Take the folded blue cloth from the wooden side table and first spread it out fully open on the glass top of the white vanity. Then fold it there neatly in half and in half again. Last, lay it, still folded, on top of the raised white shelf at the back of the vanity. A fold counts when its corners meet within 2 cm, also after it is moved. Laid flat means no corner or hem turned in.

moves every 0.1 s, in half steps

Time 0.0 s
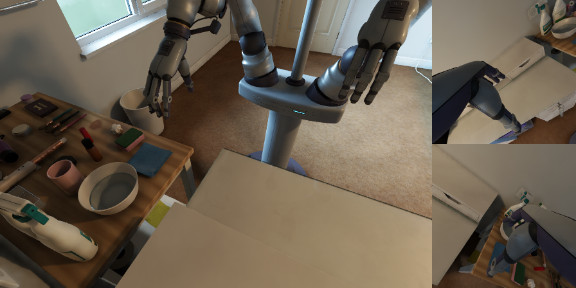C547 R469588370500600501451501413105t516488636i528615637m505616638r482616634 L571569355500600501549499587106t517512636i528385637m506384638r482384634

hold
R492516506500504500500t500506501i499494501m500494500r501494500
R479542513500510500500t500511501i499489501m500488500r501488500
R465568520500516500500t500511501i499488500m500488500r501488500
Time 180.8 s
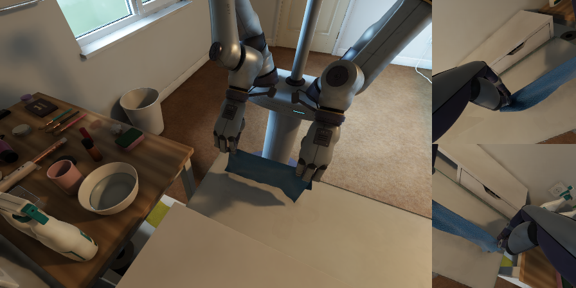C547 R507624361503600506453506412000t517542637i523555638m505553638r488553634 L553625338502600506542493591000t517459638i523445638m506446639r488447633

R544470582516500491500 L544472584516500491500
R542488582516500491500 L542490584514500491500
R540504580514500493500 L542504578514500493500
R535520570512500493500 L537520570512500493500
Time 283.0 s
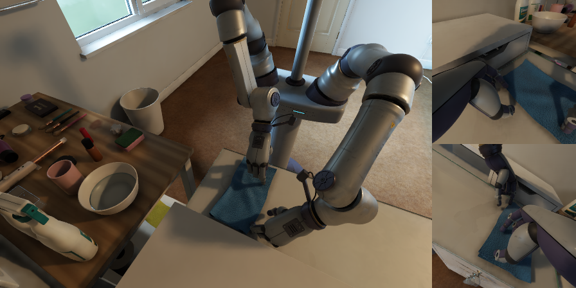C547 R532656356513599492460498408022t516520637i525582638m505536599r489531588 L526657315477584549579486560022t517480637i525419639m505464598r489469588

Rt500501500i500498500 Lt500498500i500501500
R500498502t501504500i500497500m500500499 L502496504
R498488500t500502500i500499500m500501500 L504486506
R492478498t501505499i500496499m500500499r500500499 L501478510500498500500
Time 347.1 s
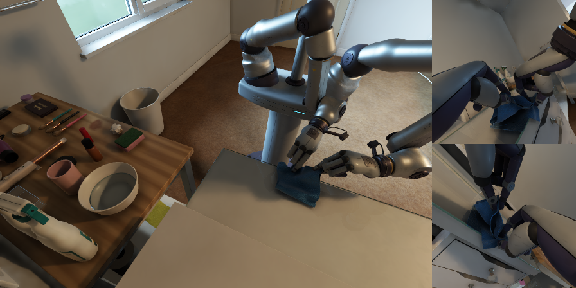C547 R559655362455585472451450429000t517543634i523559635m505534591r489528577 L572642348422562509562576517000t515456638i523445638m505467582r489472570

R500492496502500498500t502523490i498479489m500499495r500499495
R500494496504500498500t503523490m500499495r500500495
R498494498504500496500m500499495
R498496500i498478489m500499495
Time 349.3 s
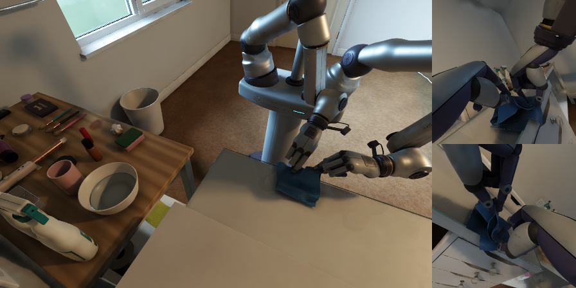C547 R559654362468593484446468422001t517534637i524568638m506535595r489530587 L572642348422562509562576517000t515456638i523445638m506467582r489472570

R498502500509500488500t500499500i500500499
R498502500511498489500t500501500i500499500
R498502500510498491500
R500502500506500494500
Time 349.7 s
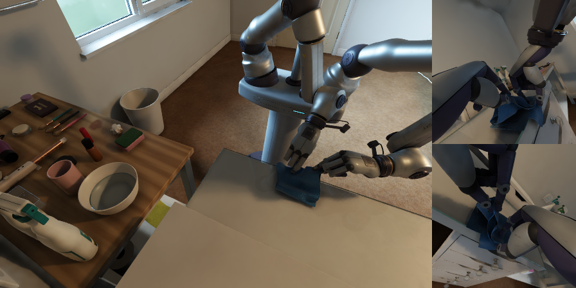C547 R559655362475596490445478420001t517534637i524568638m506536598r489530589 L572642348422562509562576517000t515456638i523445638m506467582r489472570

hold
hold
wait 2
R500496502t500506500i500494500
R500494502
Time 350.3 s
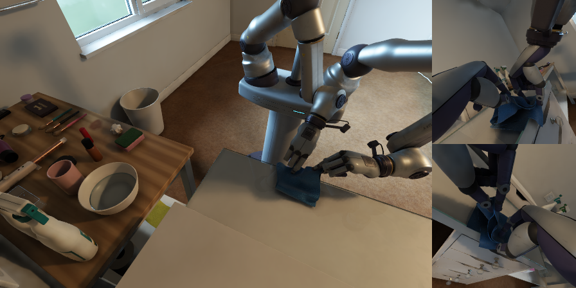C547 R559655362476597491444479420000t517535637i524566638m505536598r489530589 L572642348422562509562576517000t515456638i523445638m505467582r489472570

R500492502t500506500i500494500
R502494502t500507500i500494500
R502494502t499507499i499494500
Rt499508499i499494499
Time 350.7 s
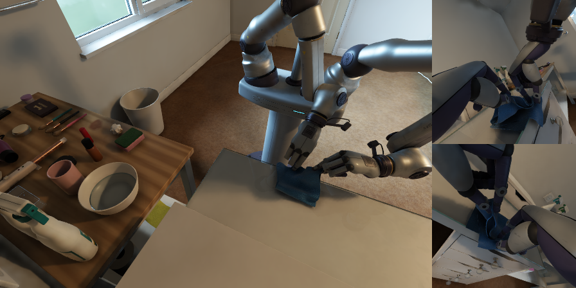C547 R559653362476597491444479420000t518540638i523558639m506537599r489530589 L572642348422562509562576517000t515456638i523445638m506467582r489472570

Rt499508499i500493498
R500500500t499509499
Rt499509499i500496499
R500498500t500517494i499487495m500499497r500500498
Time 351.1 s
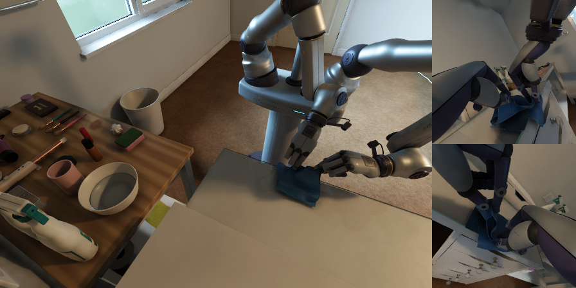C547 R559653363476597491444479420000t517541639i523558639m506537599r489530589 L572642348422562509562576517000t515456638i523445638m505467582r489472570

Rt502529488i498475488m500498495r500498495
Rt503537483i497466481
Rm500498495r500499495
Rm500498495r500499495
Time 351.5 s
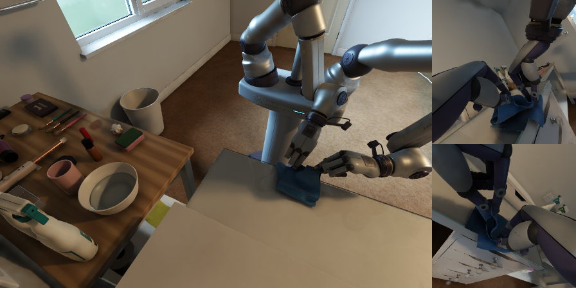C547 R559653363476597491444479420000t518543638i523556638m505537597r489529583 L572642348422562509562576517000t515456638i523445638m506467582r489472570

Rm500498495r500499495
Rm500498495r500499495
Rm500498495r500499495
R498498500500500498500m500498495r500499495 L500498500
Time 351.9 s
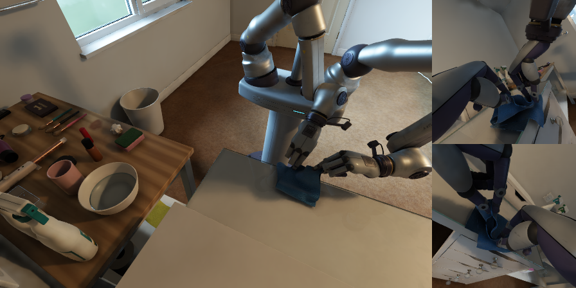C547 R559653363476597491444479420000t518543638i523556638m506536595r489528577 L572642348422562509562576517000t515456638i523445638m505467582r489472570

R490482501500496496500m500498495r500500495 L502488502504500496500
R482464501498492494500m500498495r500500496 L504476506510500493500
R478454501498490492500m500498495r500501497 L504466508513500489500
R476450503498492492500m500498495 L506458508515498489500
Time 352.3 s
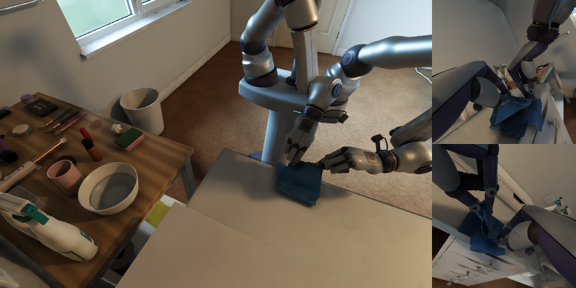C547 R556646363481598489447481417000t518543638i523556638m506535593r489527571 L573638349425565513566572521000t516456638i523445638m506467582r489472570

R478448503498492492500m500498495 L506456508517498489500
R482442503498490492500m500498495 L506456508517496487500
R488438505500490492500m500498495 L503452510517496485500
R496432508500492492500m500498495 L505446512519496485500
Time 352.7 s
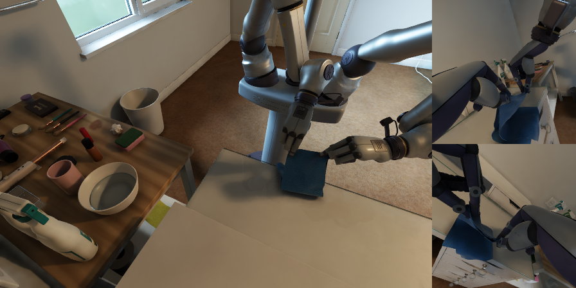C547 R552633363488598487452483414000t518543638i523556638m506534591r489528570 L574628352432570520572562531000t516456638i523445638m505467582r489472570

R499430510500494492500m500499495 L507444510519494487500
R501426510500494492500m500499495 L507442510519494487500
R501428510500494494500m500499495 L505446510519494487500
R501430510500494494500m500499495 L505448510519494487500
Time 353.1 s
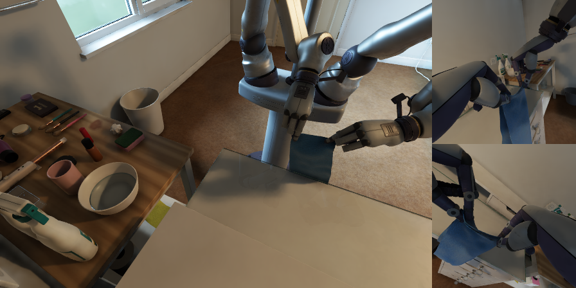C547 R553618366494599487456486412000t518543638i523556638m505534588r489528571 L576616354438574527576549542000t516456638i523445638m505467582r489472570

R502434508500494494500m500499495 L506454508515496489500
R502446506500494494500m500499495 L504466506510498493500
R502470504m500499495 L502482504506498496500
R500492502m500499495 L500494500
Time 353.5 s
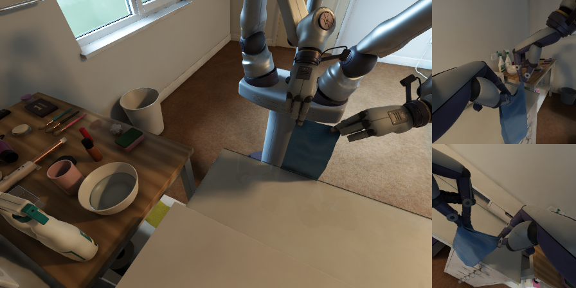C547 R553607367498599487458488410000t517543638i523556638m505533585r489528571 L577608356442575532578540548000t516456638i523445638m506467582r489472570

Rm500499495
Rm500499495
Rm500499495
Rm500499495
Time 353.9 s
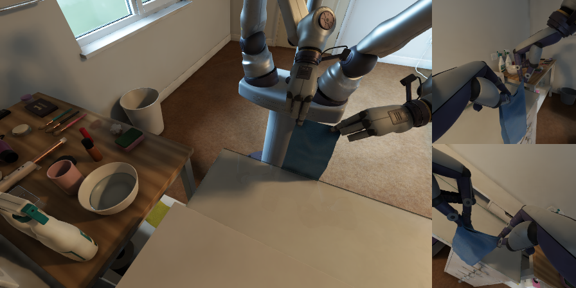C547 R553607367498599487458488410000t517543638i523556638m505533583r489528571 L576608356442575532578540548000t516456638i523445638m506467582r489472570

hold
hold
hold
hold
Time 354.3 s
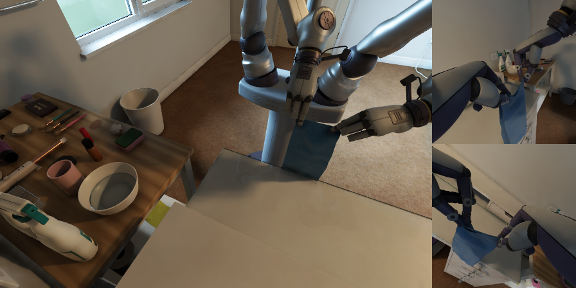C547 R553607367498599487458487410000t517543638i523556638m505533583r489528571 L576608356442575532578540548000t516456638i523445638m506467582r489472570

hold
hold
hold
hold
R491504478500498500500 L493504480502496500500
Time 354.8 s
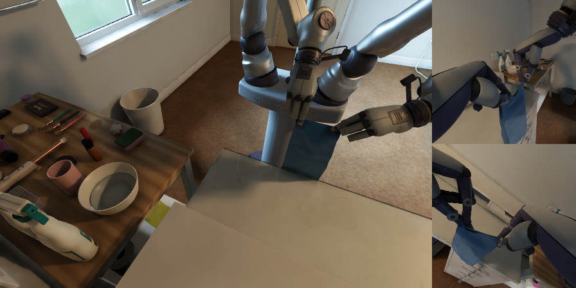C547 R553607367498599487459487410000t517543638i523556638m506533583r489528571 L576608356442575532578540548000t516456638i523445638m506467582r489472570

R484508453500494500500 L486510457502492498500
R479512437498492500500 L483514445502490498500
R477512433498492500500 L481514439502490500500
R475516431498490498500 L479518435502490498500
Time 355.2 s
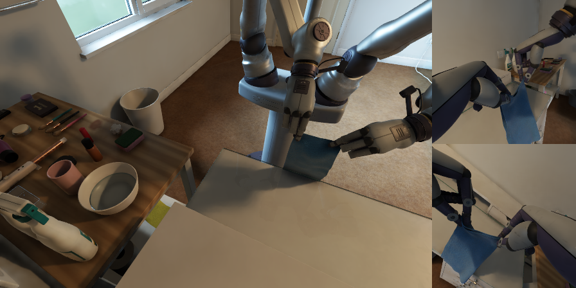C547 R549610353499599487464487407000t517543638i523556638m506533583r489528571 L572611343440575530575538554000t516456638i523445638m505467582r489472570

R477518431496490498500 L481522437502488498500
R477522433496492500500 L483524441502488500500
R479526433494494502500 L483530439502488498500
R481530435494494502500 L483532439502488498500
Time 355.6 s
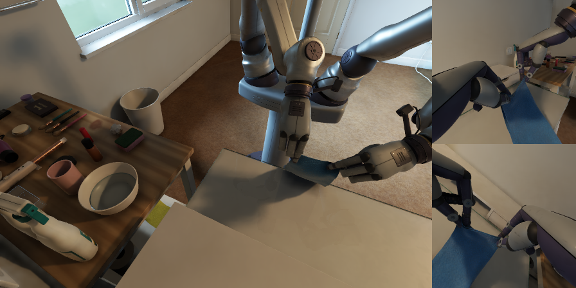C547 R544615338500599484470485406000t517543638i523556638m505533583r489528571 L568617330439575527571536561000t516456638i523445638m506467582r489472570

R483534437494494500500 L487536443502486500500
R483538437494494502500 L489540447502488500500
R485540441492496502500 L488540451502488498500
R489542449492496502500 L490540455500490498500
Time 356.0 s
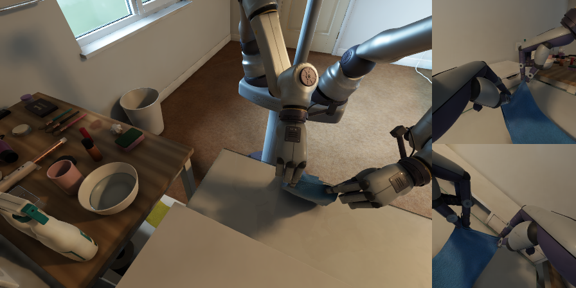C547 R541623325499598480474481405000t517543638i523556638m506533583r489528571 L566626318438575523565534568000t516456638i523445638m506467582r489472570

R490544455494496502500 L492542462498492500500
R492544462494496500500 L494544466498492500500
R494544466494498500500 L496542470498494500500
R493544472494498502500 L497540476498496500500
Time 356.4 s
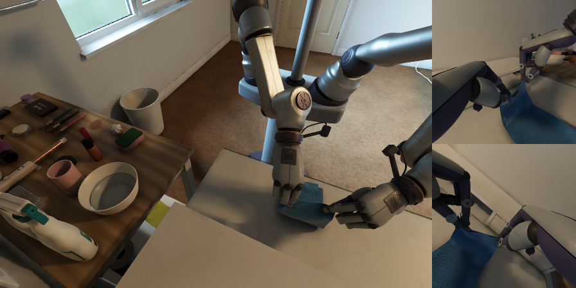C547 R539633316499597476477477406000t517543638i523556638m506533583r489528571 L564636311437575519562535570000t515456638i523445638m505467582r489472570

R497544476494498502500 L499540478498494502500
R495544478494498500500 L497540480
R497544476494498500500 L499542480498496500500
R497542478494498502500 L499540482498496500500
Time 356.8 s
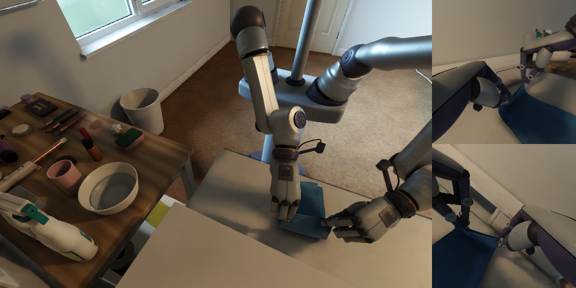C547 R538643311499596472478473406000t517543638i523556638m506533583r489528571 L564645306435575516560536572000t516456638i523445638m505467582r489472570

R497538480494498502500 L499536482498496500500
R497522488 L499520490
L500506496498498500500
L500500500
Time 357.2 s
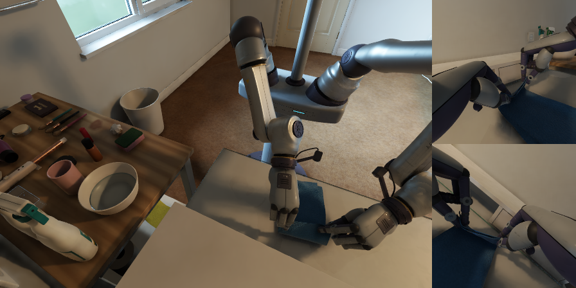C547 R538647309498596470479471407000t517543638i523556638m506533583r489528571 L564648304435575514558537572000t516456638i523445638m506467582r489472570

hold
hold
hold
R503480514 L503480514498502500500
R507462528502500500500 L509462528494502502500
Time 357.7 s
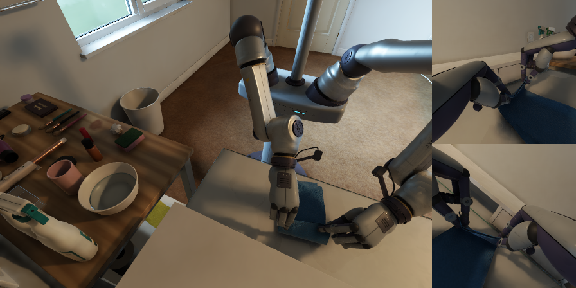C547 R538646310499596470479471407000t517543638i523556638m506533583r489528571 L564647305435575514559538572000t516456638i523445638m506467582r489472570

R510452537 L510452537490502503500
R512454541502500498500 L510454543490504503500
R513460551502500498500 L513462553484506505500
R515470559 L517474561478508507500
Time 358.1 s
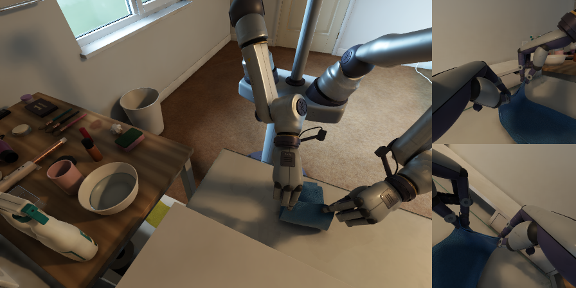C547 R541636319499596471479472406000t517543638i523556638m506533583r489528571 L566637315433574508559546566000t515456638i523445638m506467582r489472570

R517482561 L517488565476508509500
R517496563 L515502565476510509500
R515510561500500502500 L515514561474510509500
R513522553498502504500 L513524555475510511500
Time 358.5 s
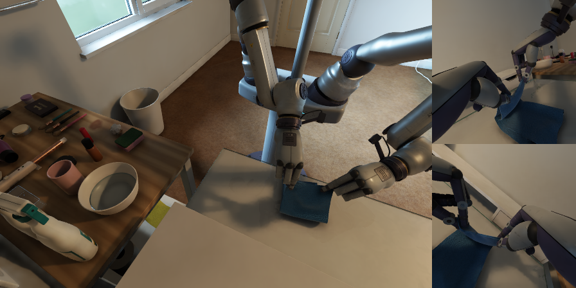C547 R544634333499596471479471407000t517543638i523556638m505533583r489528571 L570637328429570498560562552000t515456638i523445638m505467582r489472570

R514528547498502504500 L512524545480510509500
R512524539498500502500 L510520533486508507500
R507514524 L505512518492504504500
hold
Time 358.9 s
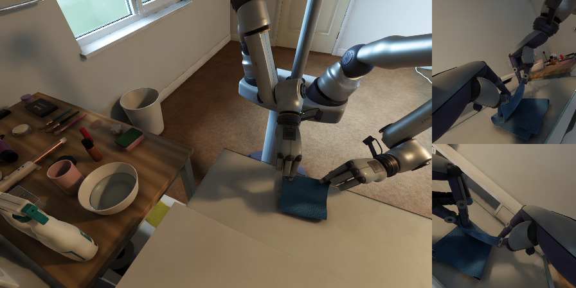C547 R546639341497595469479469407000t517543638i523556638m506533583r489528571 L572640335425566493558570541000t515456638i523445638m505467582r489472570

L500500500500502500500
L500500500
hold
hold
hold
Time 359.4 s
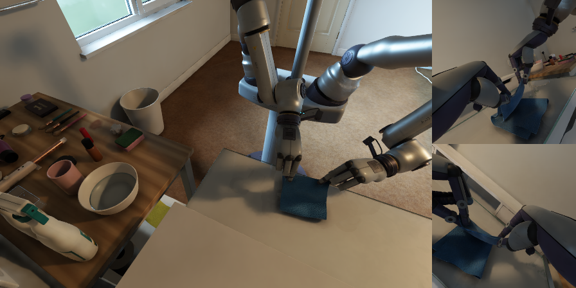C547 R546639341497595469479469407000t517543638i523556638m505533583r489528571 L572640335425566493559570540000t515456638i523445638m506467582r489472570

R503506510498500502500 L501514514506500498500
R507514518498502504500 L501530528512500495500
R509518522498502506500 L502538534514500493500
R509518522496502506500 L502536532514500495500
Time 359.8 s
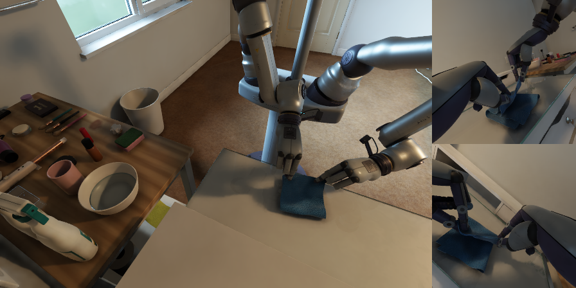C547 R548641345494595468479468408000t517543638i523556638m506533583r489528571 L572646341427569498561565545000t515456638i523445638m505467582r489472570

R507516520 L501534524
R505514516 L499532516504500498500
R505514514 L499530510
R503512512 L500526506
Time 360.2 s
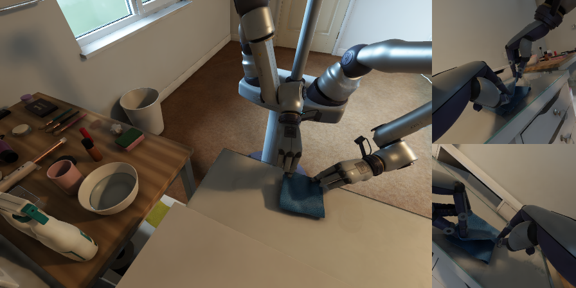C547 R549644348493594467479466408000t517543638i523556638m505533583r489528571 L572653345428570501561562548000t515456638i523445638m506467582r489472570

R502508506
L500504500
hold
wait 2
Lt506468485
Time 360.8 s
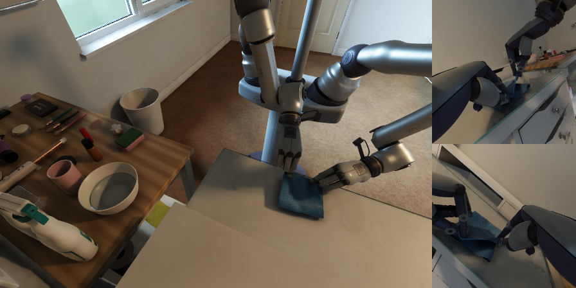C547 R549645349493594467479466408000t517543638i523556638m506533583r489528571 L572655345428570501561562548000t514455637i523445638m506466582r489472570

hold
hold
hold
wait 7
L502502496
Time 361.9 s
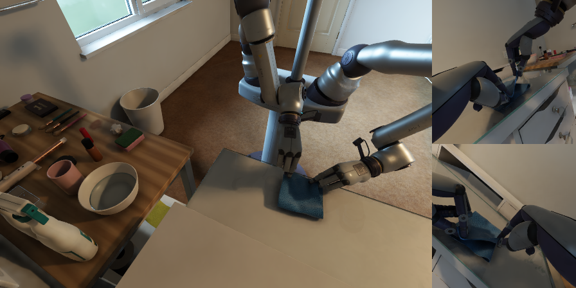C547 R549645349493594467479466408000t516543638i523556638m506533583r489528571 L572655345428570501562562548000t513454637i523445638m506466582r489472570

R502500498 L504502494
R502500496 L504502494
R502500496 L504502494
R502500496 L504502492
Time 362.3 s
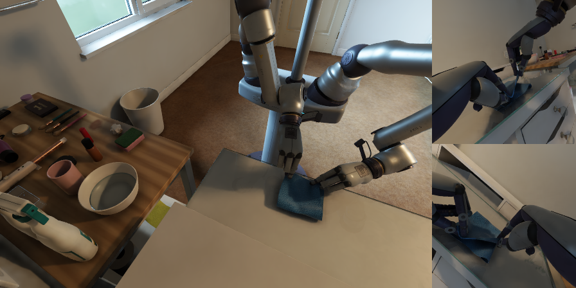C547 R550645348493594467479466408000t516543638i523556638m505533583r489528571 L573655344428570501561562548000t513454637i523444638m505466582r489472570

R502500496 L504502492
hold
hold
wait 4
R502506504504502500500
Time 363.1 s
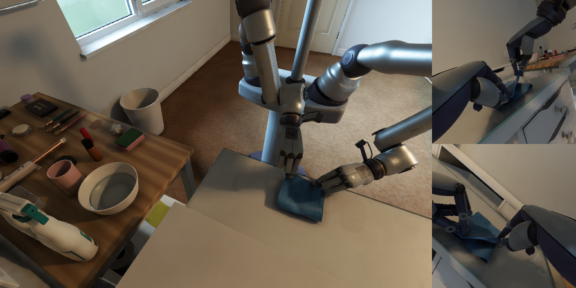C547 R550646348493594467479466408000t516544638i523556638m506533583r489528571 L573655343428570501562563548000t513454637i523444638m505466582r489472570

R503514510508504498500 L502504500
R505518512510504499500
R503520510508504498500
R504520506
